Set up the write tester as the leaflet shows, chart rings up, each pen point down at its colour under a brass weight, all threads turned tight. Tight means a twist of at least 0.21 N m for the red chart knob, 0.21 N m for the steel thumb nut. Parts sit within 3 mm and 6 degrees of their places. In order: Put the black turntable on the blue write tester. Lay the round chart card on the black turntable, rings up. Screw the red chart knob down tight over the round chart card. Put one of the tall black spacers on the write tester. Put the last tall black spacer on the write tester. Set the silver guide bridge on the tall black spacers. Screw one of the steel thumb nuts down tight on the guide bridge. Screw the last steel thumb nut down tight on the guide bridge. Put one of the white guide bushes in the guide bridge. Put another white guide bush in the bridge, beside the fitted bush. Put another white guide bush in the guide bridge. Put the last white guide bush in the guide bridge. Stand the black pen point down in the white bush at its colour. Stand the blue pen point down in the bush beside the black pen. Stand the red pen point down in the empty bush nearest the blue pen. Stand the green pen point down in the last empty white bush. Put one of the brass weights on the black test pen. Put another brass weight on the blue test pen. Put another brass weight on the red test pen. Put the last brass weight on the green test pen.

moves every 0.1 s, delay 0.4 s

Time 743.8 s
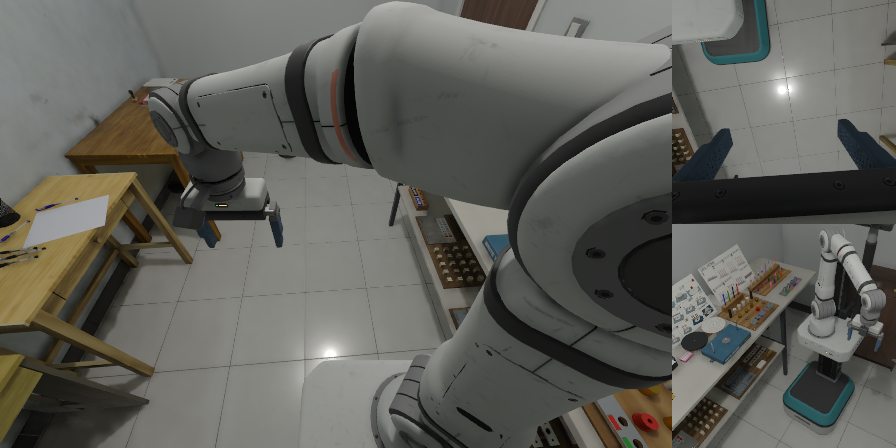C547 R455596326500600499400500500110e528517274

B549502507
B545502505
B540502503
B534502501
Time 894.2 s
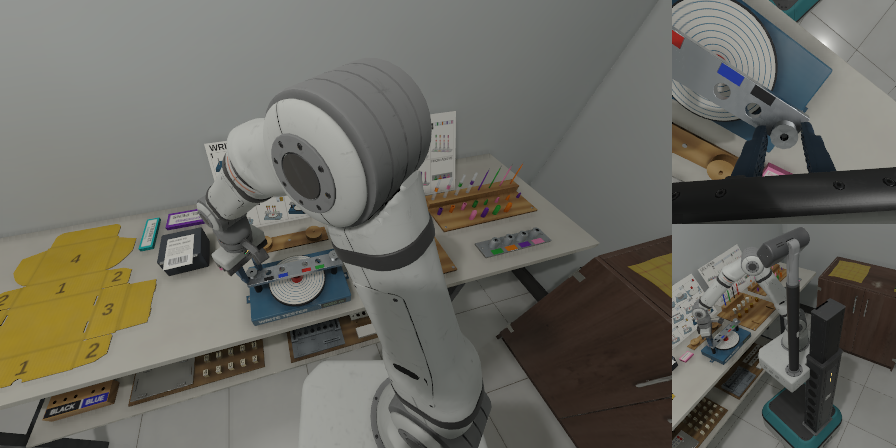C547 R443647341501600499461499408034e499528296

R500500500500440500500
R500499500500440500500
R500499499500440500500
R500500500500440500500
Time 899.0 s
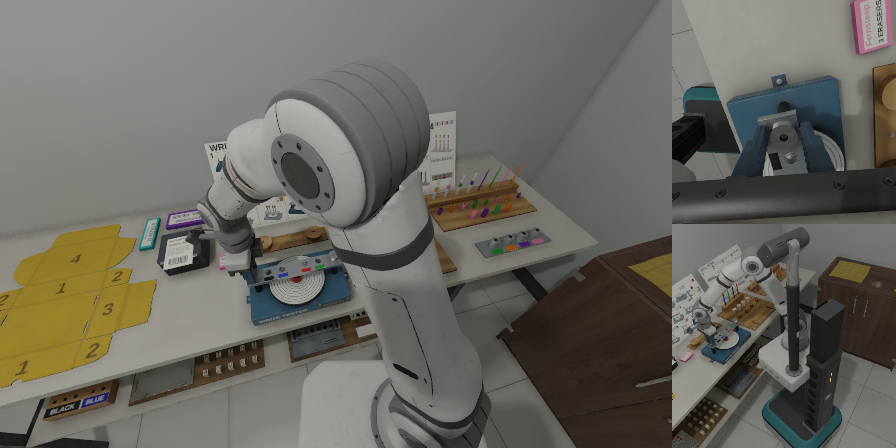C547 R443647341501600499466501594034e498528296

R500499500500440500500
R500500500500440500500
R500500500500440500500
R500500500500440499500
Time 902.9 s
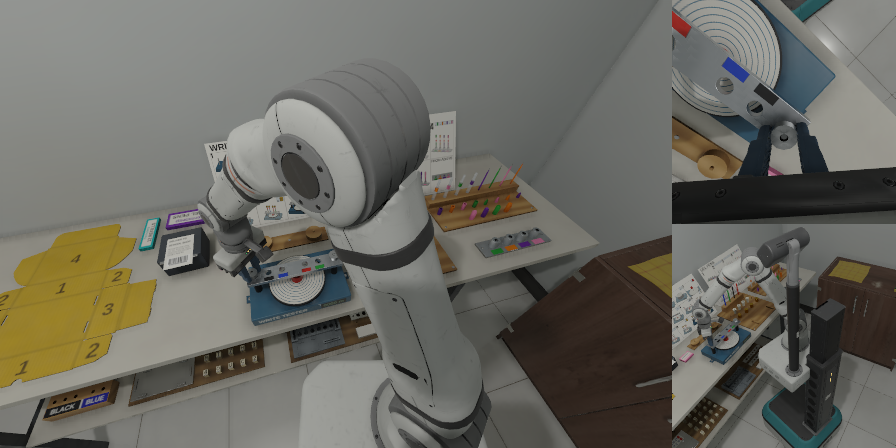C547 R443648341500600499433499425025e498528296

R500500500500561500500
R500500500500561500500
R500500500500560500500
R501500500500560500500
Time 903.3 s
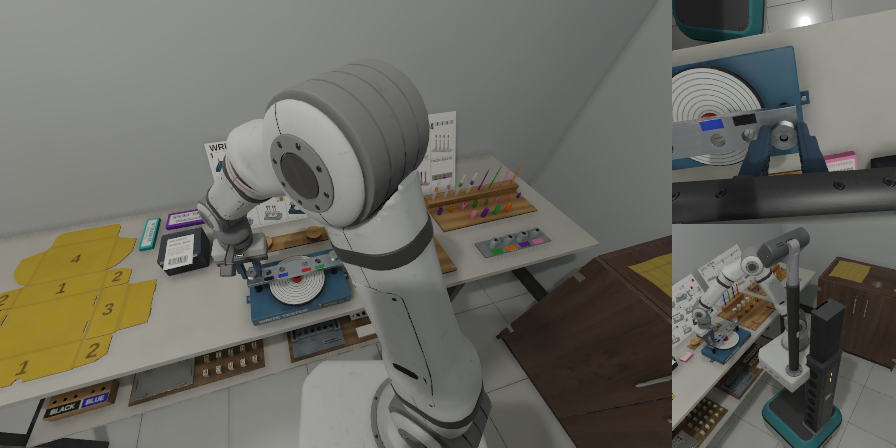C547 R443648341501600499400501503025e498528296

R501500500500561500500
R501500500500561500500
R501500500500560500500
R501500500500556500510
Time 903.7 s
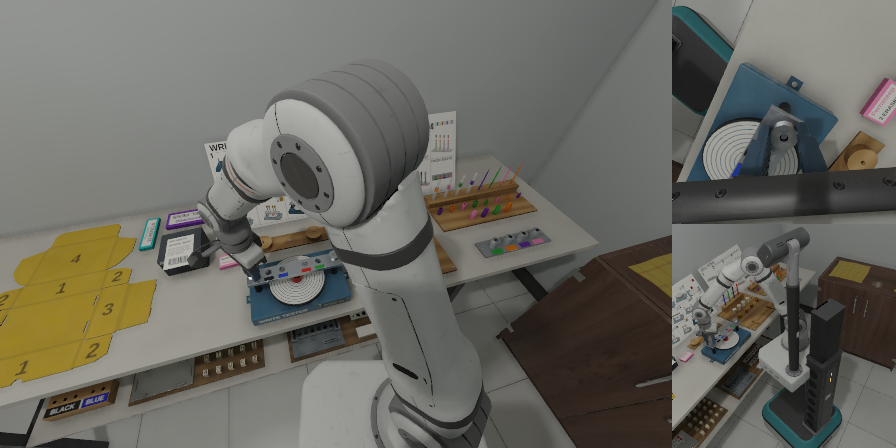C547 R443648341500600499438501578025e498528296

R501500500500536500509
R501500500500510499500
R500500500500478500500
R499500500500453500500
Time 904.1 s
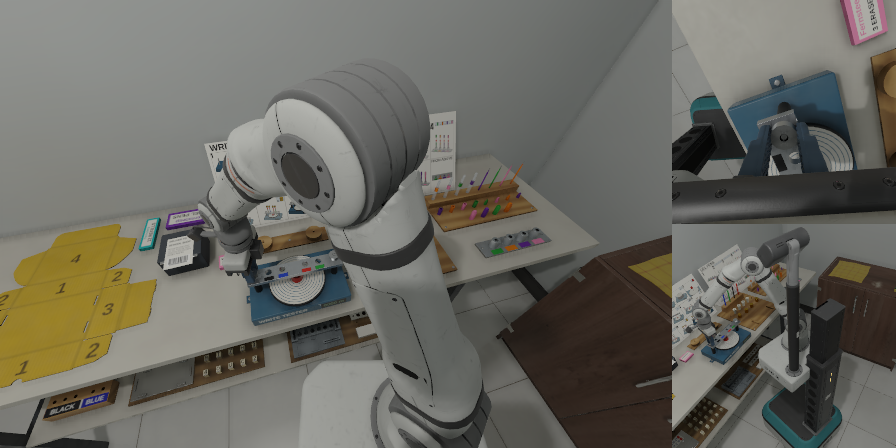C547 R443648341500600499520501598025e498528296

R500499500500442500500
R500499500500440500500
R500500500500440500500
R500500500500439500500
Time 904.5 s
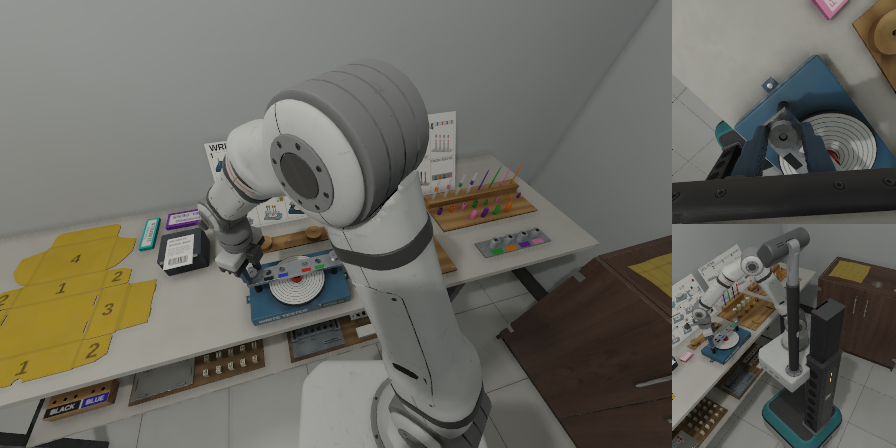C547 R443648341500600499519501598034e498528296

R500500500500439500500
R500500500499440500500
R500500500499440500500
R500500500500440500500
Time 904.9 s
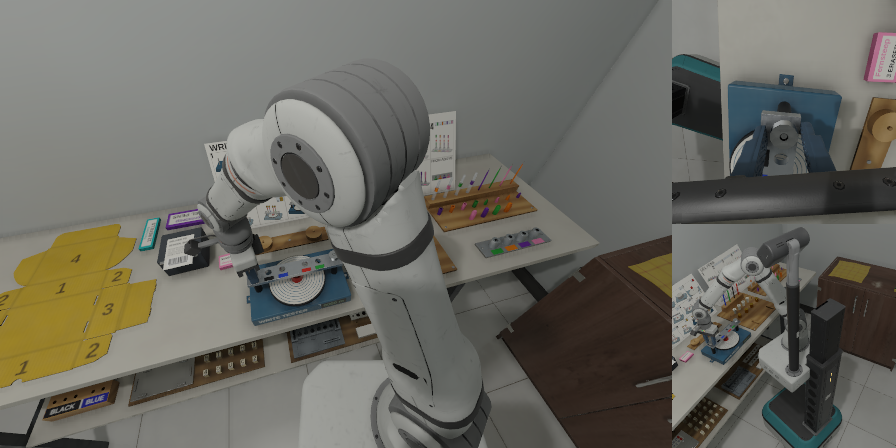C547 R443648341501600499437501578034e498528296

R500500499500440500500
R500499499500440500500
R500500500500440500500
R500500500500440500500
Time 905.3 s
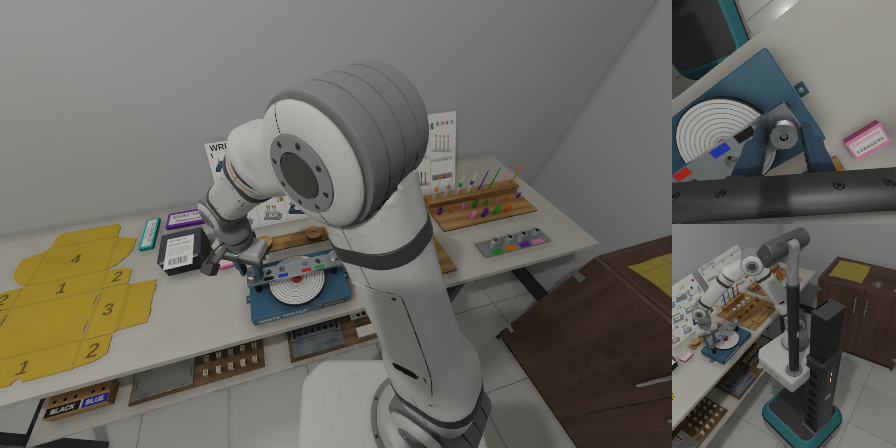C547 R443648341501600499400501502034e498528296

R500500500500439500500
R500500500500439500500
R501500500500440500500
R500500500500440500500
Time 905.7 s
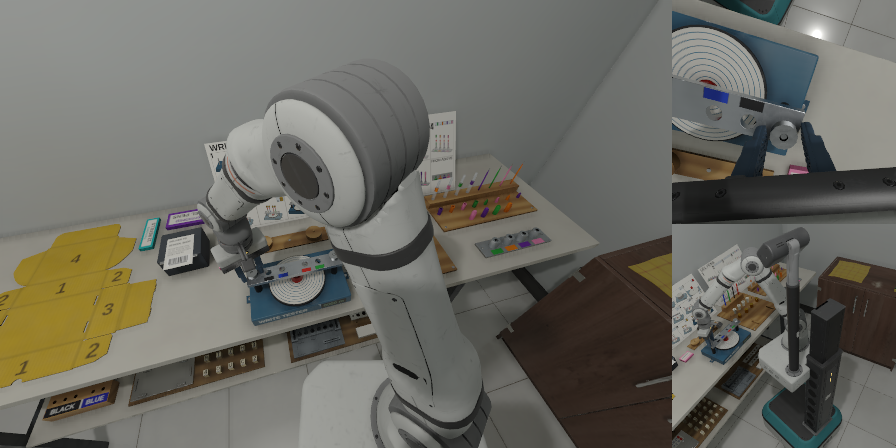C547 R443648341501600499434500425034e498528296

R500499500500440500500
R500499500500440500500
R500500500500440500500
R500500500500440500500
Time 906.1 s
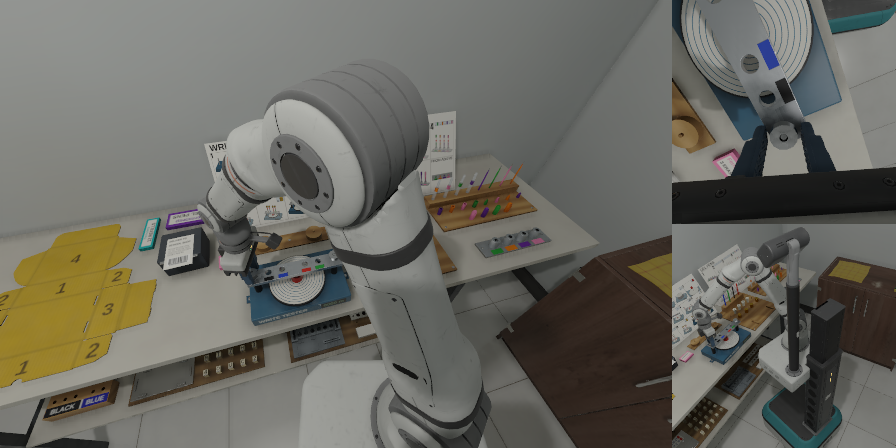C547 R443648341501600499515499401034e498528296

R500500500500440500500
R500500500500443500487
R500500500500463500500
R500500500500485500500
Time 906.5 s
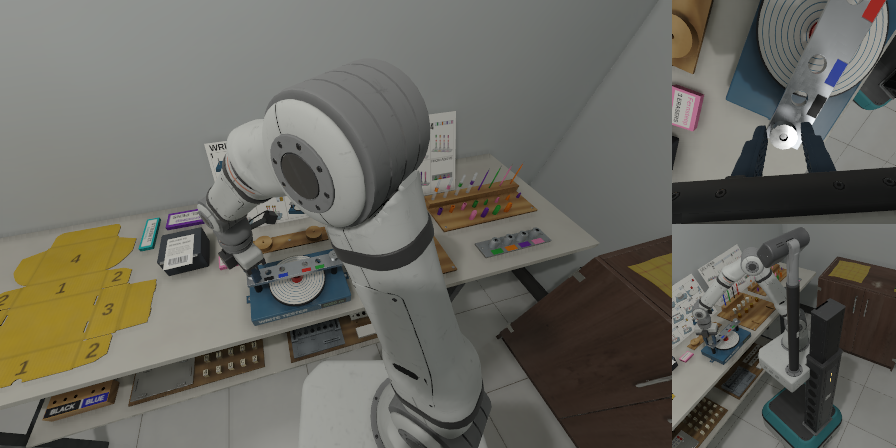C547 R443648341501600499585499447034e498528296

hold
hold
hold
hold
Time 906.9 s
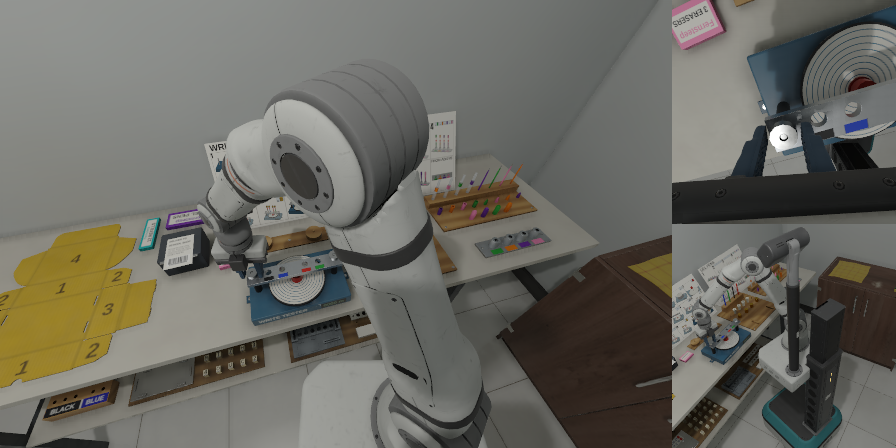C547 R443648341501600499600499510028e498528296

R500499500500524500490
R500500500500549500500
R500500500500560500500
R500500500500560500500
R500500500500560500500
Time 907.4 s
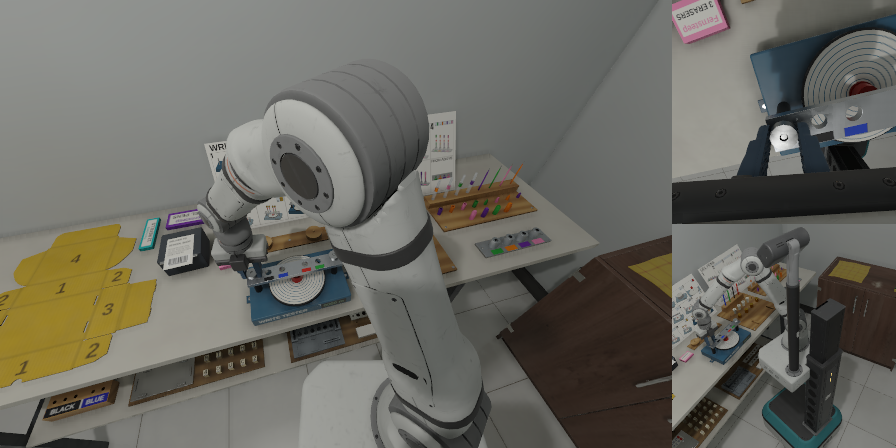C547 R443648341501600499600499499027e498528296

R500500500500560500500
R500500500501561500500
R501500500501561500500
R501500500500560500500
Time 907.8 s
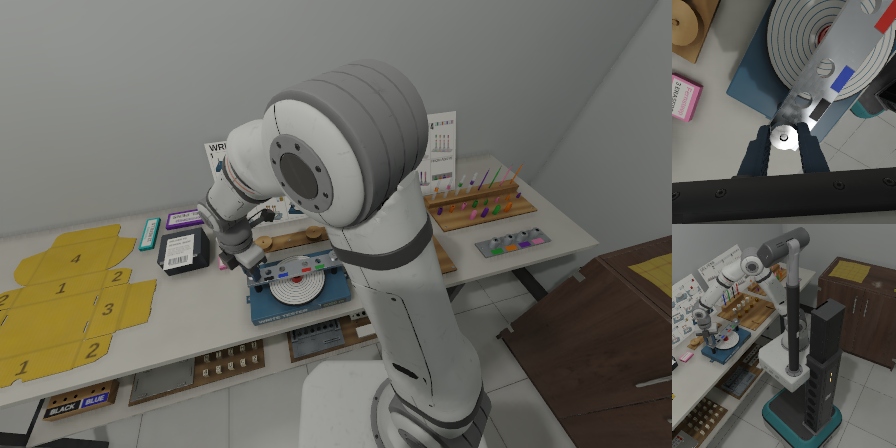C547 R443648341501600499564499423027e498528296

R501500500500560500500
R501500500500561500500
R501500500500561500500
R501500500500560500500
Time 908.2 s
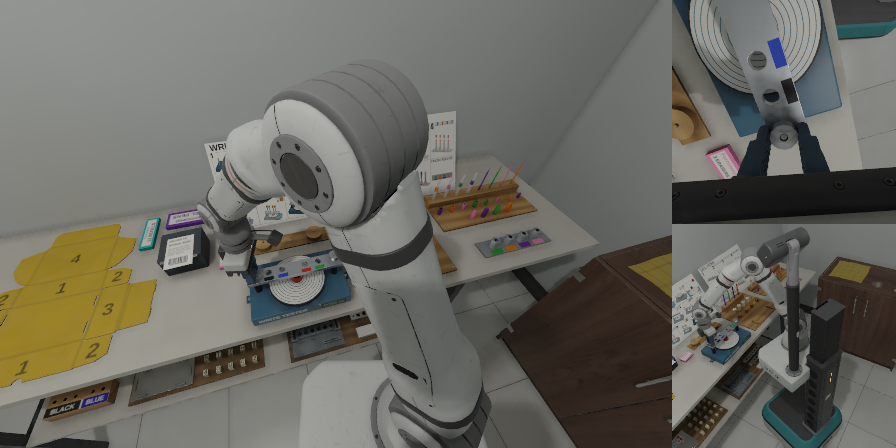C547 R443648341501600499482499402027e498528296

R500500500500560500500
R500500500500561500500
R500500500500561500500
R500500500500560500500
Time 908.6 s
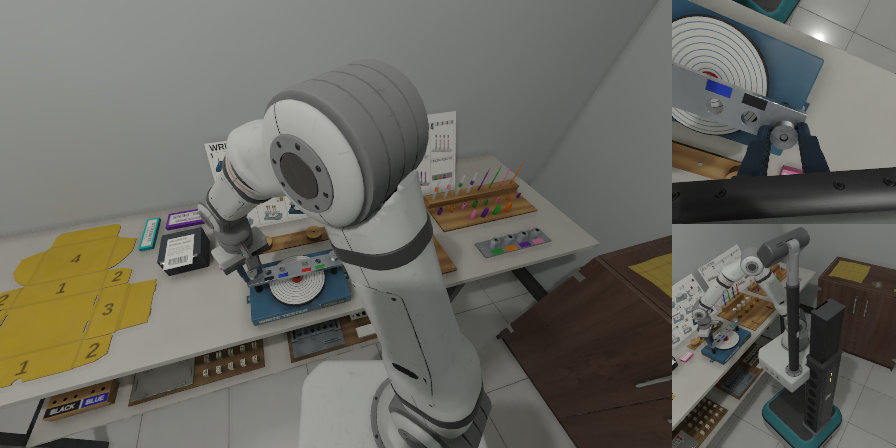C547 R443648341501600499413500451027e498528296

R500500500500560500500
R500500500500561500500
R500500500500561500500
R500500500500560500500
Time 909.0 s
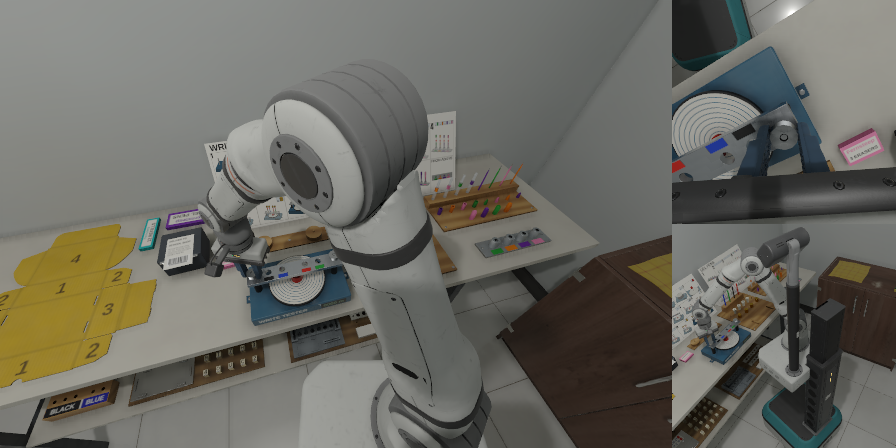C547 R443648341500600499406501535027e498528297

R500500500500560500500
R500500500500561499500
R500500500500557500510
R500500500500536500507
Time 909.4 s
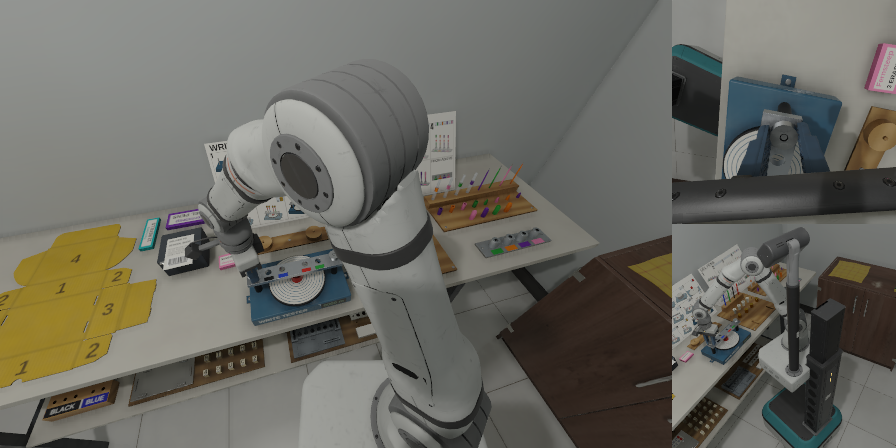C547 R443648341500600499466501594027e498528296

R500500500500509500500
R500500500500477500500
R500499500500454500500
R500499500500442500500
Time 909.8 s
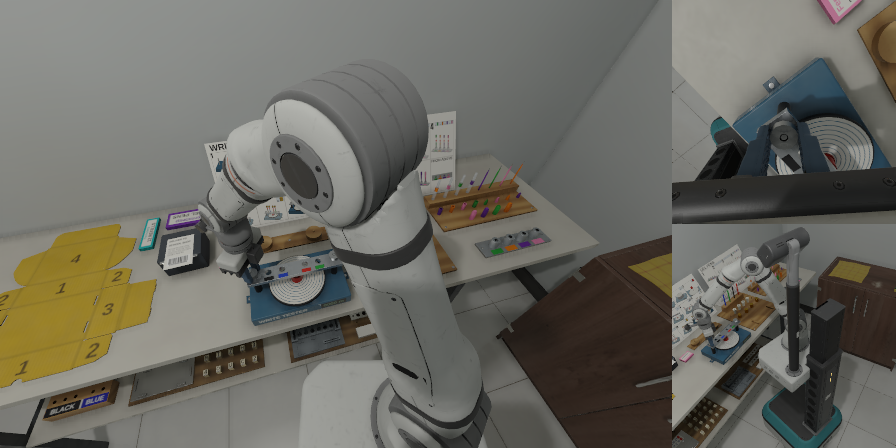C547 R443648341500600499539501592034e498528296

R500500500500440500500
R500500500500440500500
R500500500500440500500
R500500500500439500500
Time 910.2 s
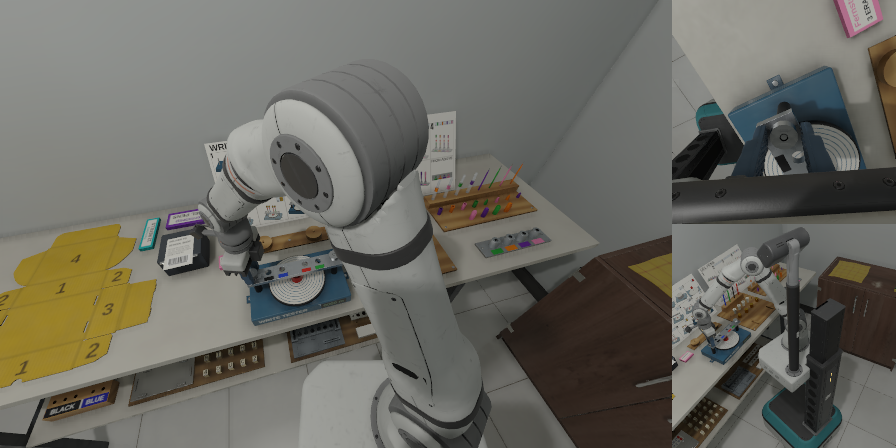C547 R443648341500600499486501599034e498528296

R500500500500439500500
R501500500500440500500
R501500500500440500500
R500499500500440500500
